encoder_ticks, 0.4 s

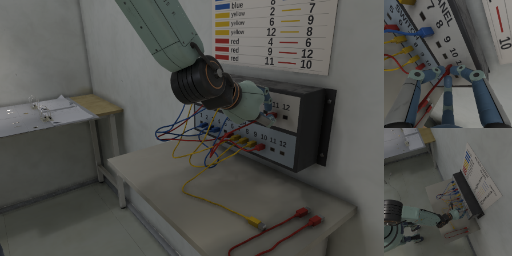R joints 17 31 111 -39 -38 85, 649 -112 216, 89 11 -44, 31 -85 43, 13, tips 0 -15 147, 11 7 146, -13 7 146. Torso joints 284. Base. Camera 125 -532 414, 55 76 -34, 80 -59 -3
2247,2397,3314,1607,1613,3013,13,0,-15,147,11,7,146,-13,7,146,284,0,0,2048

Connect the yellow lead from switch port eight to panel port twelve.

2249,2390,3323,1607,1609,3011,19,0,-19,147,17,10,146,-16,9,146,284,0,0,2048
